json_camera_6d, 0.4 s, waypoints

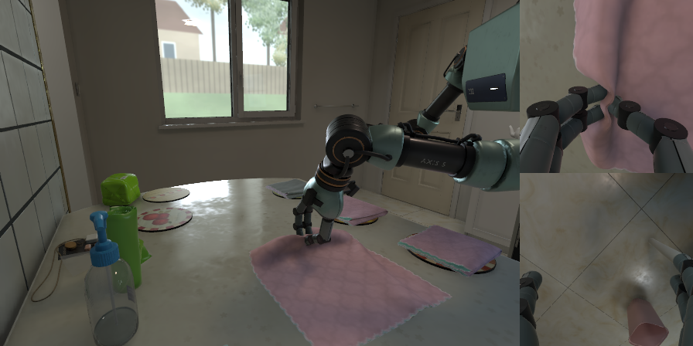R 379 1 1330, 1 97 24, -29 23 -93, 126, tips 0 -75 146, 12 74 147, -12 74 147. L 101 134 575, -18 80 57, 39 59 -70, 0, tips 0 8 145, 12 -7 146, -12 -8 146. Camera 1074, -1 -97 -24
{"right": {"position": [0.379, 0.001, 1.330], "rotation": [0.957, 0.059, -0.285, -0.291, 0.231, -0.929], "gripper": 0.126, "thumb": [0.000, -0.075, 0.146], "index": [0.012, 0.074, 0.147], "middle": [-0.012, 0.074, 0.147]}, "left": {"position": [0.101, 0.134, 0.575], "rotation": [0.901, -0.099, 0.421, 0.394, 0.590, -0.704], "gripper": 0.000, "thumb": [0.000, 0.008, 0.145], "index": [0.012, -0.007, 0.146], "middle": [-0.012, -0.008, 0.146]}}

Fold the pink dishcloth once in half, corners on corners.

{"right": {"position": [0.379, 0.002, 1.330], "rotation": [0.957, 0.061, -0.284, -0.290, 0.232, -0.928], "gripper": 0.126, "thumb": [0.000, -0.075, 0.146], "index": [0.012, 0.074, 0.147], "middle": [-0.012, 0.074, 0.147]}, "left": {"position": [0.118, 0.136, 0.542], "rotation": [0.898, -0.102, 0.427, 0.332, 0.796, -0.506], "gripper": 0.000, "thumb": [0.000, 0.006, 0.144], "index": [0.012, -0.004, 0.145], "middle": [-0.012, -0.005, 0.145]}}
